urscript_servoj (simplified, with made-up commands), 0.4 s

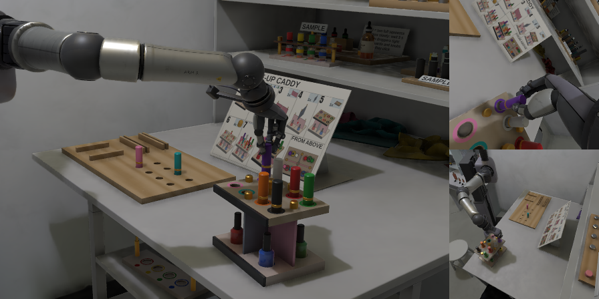R joints 83 118 88 70 -58 -56 -47, 231 -665 971, 0 0 -100, 98 -19 0, 13, tips 13 25 104, 19 51 106, 5 51 106, -9 36 47. Torso joints 791. Base. Camera -838 -1145 1327, 84 46 -30, 48 -88 2
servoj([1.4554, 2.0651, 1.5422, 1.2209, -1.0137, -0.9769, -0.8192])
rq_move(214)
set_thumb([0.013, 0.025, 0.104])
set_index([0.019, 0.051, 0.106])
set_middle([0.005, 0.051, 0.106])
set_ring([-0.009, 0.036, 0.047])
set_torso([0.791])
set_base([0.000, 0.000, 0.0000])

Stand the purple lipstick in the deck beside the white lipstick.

servoj([1.4584, 2.0688, 1.5288, 1.2315, -1.0120, -0.9640, -0.8189])
rq_move(254)
set_thumb([0.014, 0.034, 0.101])
set_index([0.018, 0.045, 0.104])
set_middle([0.005, 0.046, 0.104])
set_ring([-0.009, 0.037, 0.047])
